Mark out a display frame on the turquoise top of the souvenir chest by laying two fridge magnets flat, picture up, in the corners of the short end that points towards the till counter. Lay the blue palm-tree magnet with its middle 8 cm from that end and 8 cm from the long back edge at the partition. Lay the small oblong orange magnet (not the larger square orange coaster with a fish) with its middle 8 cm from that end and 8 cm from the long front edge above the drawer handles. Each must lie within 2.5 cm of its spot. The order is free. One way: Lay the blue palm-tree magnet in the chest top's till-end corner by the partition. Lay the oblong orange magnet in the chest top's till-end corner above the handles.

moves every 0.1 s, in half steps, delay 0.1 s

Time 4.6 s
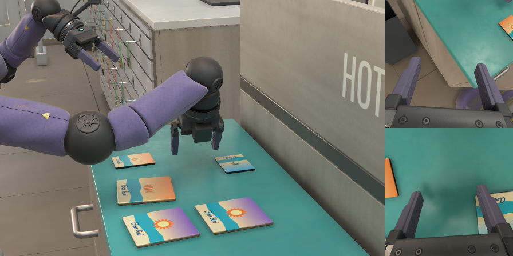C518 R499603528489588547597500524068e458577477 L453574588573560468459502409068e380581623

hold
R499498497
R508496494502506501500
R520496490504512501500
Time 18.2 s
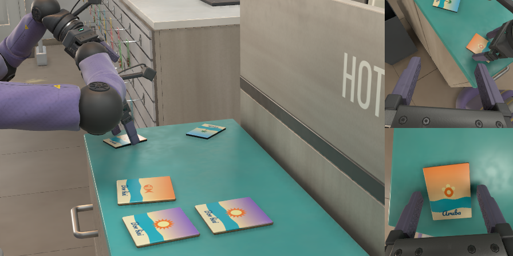C518 R464606557527595519558500419068e460570493 L453574588573560468459502409068e380581623

R500450494501500498500
R502434482504502495500
R507424466507502492500
R514428446508502490500
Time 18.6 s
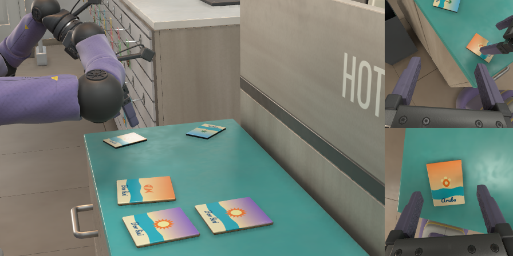C518 R464594554529593520558500418068e460565492 L453574588573560468459502409068e380581623

R519440430508504490500
R519450424508504490500
R518460426505502491500
R513470441503502492500
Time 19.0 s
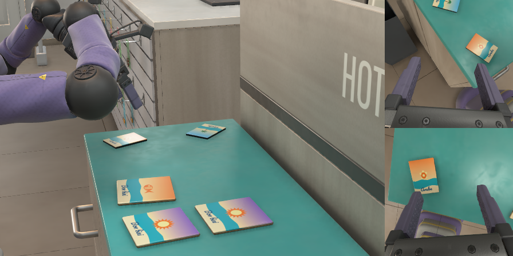C518 R468582540537590525556500417068e460560479 L453574588573560468459502409068e380581623

R509480461502502494500
R504490480
R501498492500500500500
hold
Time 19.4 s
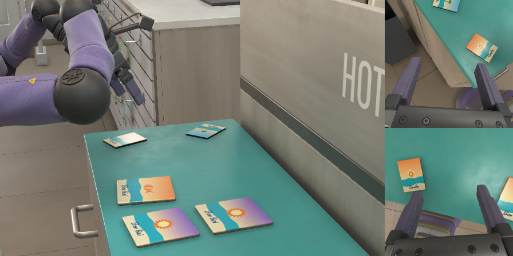C518 R470578533540588526555500417068e458559470 L453574588573560468459502409068e380581622

hold
hold
hold
hold
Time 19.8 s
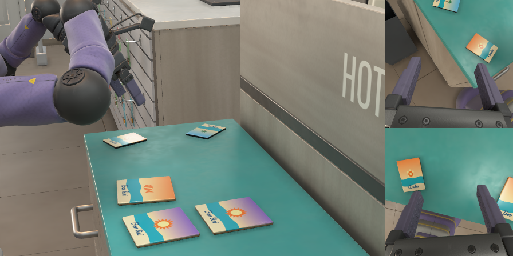C518 R470578533539588526555500417068e458559470 L453574588573560468459502409068e380581623

hold
hold
hold
hold
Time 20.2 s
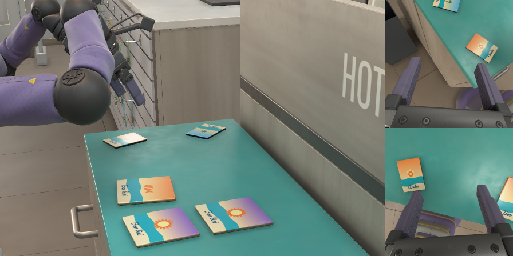C518 R470578533539588526555500417068e458559470 L453574588573560468459502409068e380581623

done
